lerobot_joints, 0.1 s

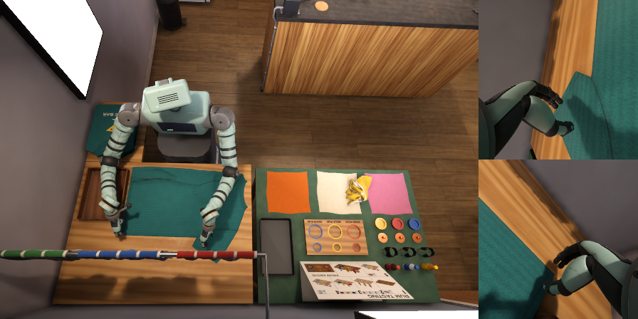R joints 42 36 -11 92 60 -99 52, 602 -278 58, -4 0 -100, 100 1 -4, 37, tips 13 14 104, 18 64 105, 3 64 105. L joints 50 17 -10 81 43 -93 10, 651 183 60, 16 31 -94, -85 53 3, 38, tips 12 -14 104, 18 -64 105, 3 -65 105. Torso joints 215. Base. Camera 761 280 1495, -37 3 -93, -2 100 4
{"right_j1.pos": 42.0, "right_j2.pos": 36.0, "right_j3.pos": -11.4, "right_j4.pos": 91.8, "right_j5.pos": 60.3, "right_j6.pos": -98.8, "right_j7.pos": 52.1, "right_grip.pos": 46, "right_thumb_x.pos": 12.6, "right_thumb_y.pos": 14.2, "right_thumb_z.pos": 104.5, "right_index_x.pos": 18.0, "right_index_y.pos": 64.1, "right_index_z.pos": 105.4, "right_middle_x.pos": 3.3, "right_middle_y.pos": 64.1, "right_middle_z.pos": 105.5, "left_j1.pos": 50.3, "left_j2.pos": 17.3, "left_j3.pos": -10.0, "left_j4.pos": 81.2, "left_j5.pos": 43.1, "left_j6.pos": -93.2, "left_j7.pos": 10.5, "left_grip.pos": 47, "left_thumb_x.pos": 12.4, "left_thumb_y.pos": -14.4, "left_thumb_z.pos": 104.3, "left_index_x.pos": 17.7, "left_index_y.pos": -64.5, "left_index_z.pos": 105.3, "left_middle_x.pos": 3.5, "left_middle_y.pos": -64.7, "left_middle_z.pos": 105.3, "t1.pos": 215.0, "forward.pos": 0.0, "left.pos": 0.0, "turn_left.pos": 0.0}

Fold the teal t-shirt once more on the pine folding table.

{"right_j1.pos": 42.1, "right_j2.pos": 35.8, "right_j3.pos": -11.6, "right_j4.pos": 91.4, "right_j5.pos": 60.2, "right_j6.pos": -98.5, "right_j7.pos": 51.9, "right_grip.pos": 46, "right_thumb_x.pos": 12.7, "right_thumb_y.pos": 14.0, "right_thumb_z.pos": 104.5, "right_index_x.pos": 17.9, "right_index_y.pos": 63.4, "right_index_z.pos": 105.5, "right_middle_x.pos": 3.4, "right_middle_y.pos": 63.4, "right_middle_z.pos": 105.6, "left_j1.pos": 51.2, "left_j2.pos": 17.4, "left_j3.pos": -10.2, "left_j4.pos": 79.2, "left_j5.pos": 42.9, "left_j6.pos": -92.0, "left_j7.pos": 9.8, "left_grip.pos": 47, "left_thumb_x.pos": 12.6, "left_thumb_y.pos": -14.3, "left_thumb_z.pos": 104.3, "left_index_x.pos": 17.6, "left_index_y.pos": -64.2, "left_index_z.pos": 105.7, "left_middle_x.pos": 3.5, "left_middle_y.pos": -64.2, "left_middle_z.pos": 105.5, "t1.pos": 215.0, "forward.pos": 0.2, "left.pos": 0.0, "turn_left.pos": 0.0}
